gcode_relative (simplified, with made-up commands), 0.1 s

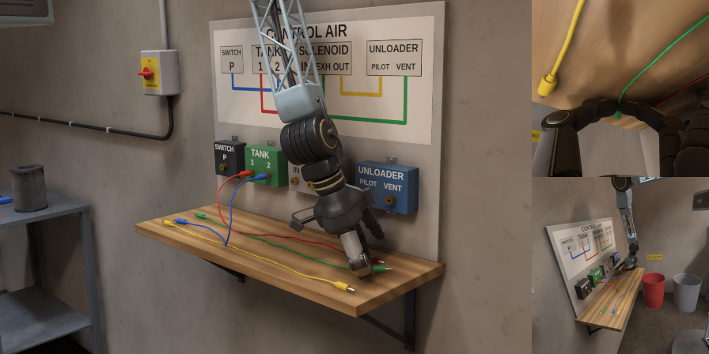R 512 -521 7, 20 -33 -92, 94 34 8, 4, tips 0 -18 158, 30 122 159, 0 9 160, -30 123 159. Camera -527 -886 433, 85 48 -21, 48 -88 -3

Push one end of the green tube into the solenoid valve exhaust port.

G91 G1 X-6.7 Y2.1 Z7.6 A0.0 B0.0 C0.0 S0.0
M100 (thumb) 0.0 -1.0 1.3
M100 (index) 0.0 -2.9 1.4
M100 (middle) 0.0 0.7 1.9
M100 (ring) 0.0 -3.1 2.1
